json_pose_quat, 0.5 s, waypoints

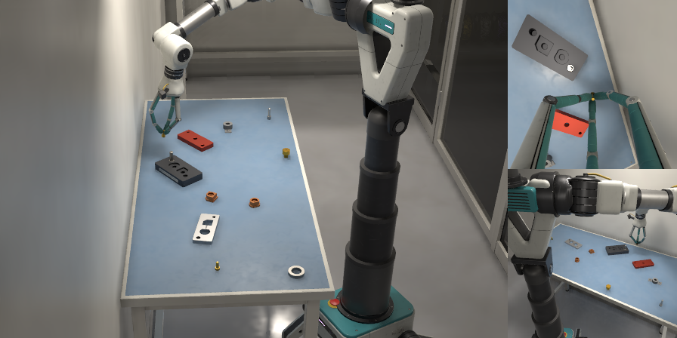R 490 -526 946, 15 -11 -98, 27 -95 15, 3, tips 0 -7 199, 8 5 199, -6 4 199. Base. Camera 1282 1504 2113, -42 -75 -52, -88 48 1
{"arm": {"position": [0.490, -0.526, 0.946], "rotation": [0.065, 0.986, 0.139, 0.067], "gripper": 0.003, "thumb": [0.000, -0.007, 0.199], "index": [0.008, 0.005, 0.199], "middle": [-0.006, 0.004, 0.199]}, "base": [0.000, 0.000, 0.000]}

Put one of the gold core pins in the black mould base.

{"arm": {"position": [0.495, -0.395, 0.936], "rotation": [0.023, 0.990, 0.138, 0.035], "gripper": 0.000, "thumb": [0.000, 0.000, 0.196], "index": [-0.002, -0.002, 0.195], "middle": [0.004, -0.003, 0.195]}}
